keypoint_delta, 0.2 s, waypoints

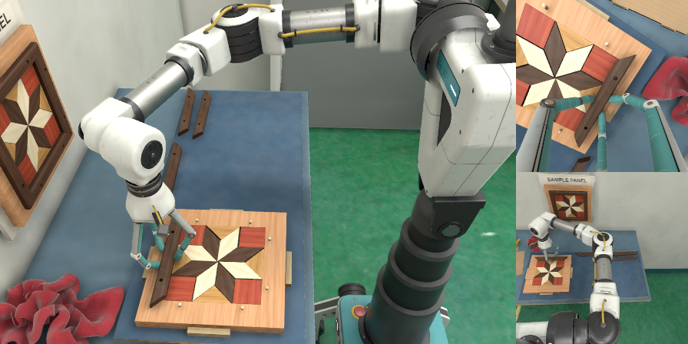R -204 755 539, 0 100 0, -100 0 7, 32, tips 0 -24 199, 19 11 199, -19 11 199. Base. Camera 799, -1 70 72, 100 2 0

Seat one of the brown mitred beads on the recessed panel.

R500500500506499500494499500t500497500i503502500m497502500 B500500500
